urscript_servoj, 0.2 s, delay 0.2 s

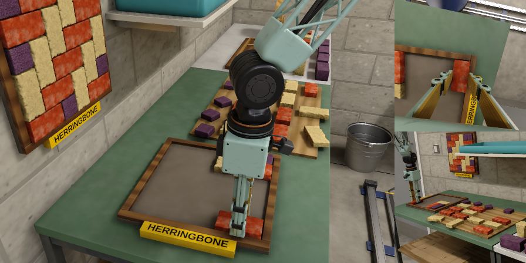R joints -23 37 109 0 34 20, 704 279 51, 0 0 -100, -5 100 0, 51. Torso joints 29. Base. Camera 621 846 622, 27 -81 -52, -95 -32 1
servoj([-0.3930, 0.6405, 1.8982, -0.0018, 0.5984, 0.3433])
rq_move(181)
set_torso([0.029])
set_base([0.000, 0.000, 0.0000])

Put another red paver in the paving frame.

rq_move(159)
set_base([0.000, 0.000, -0.0001])
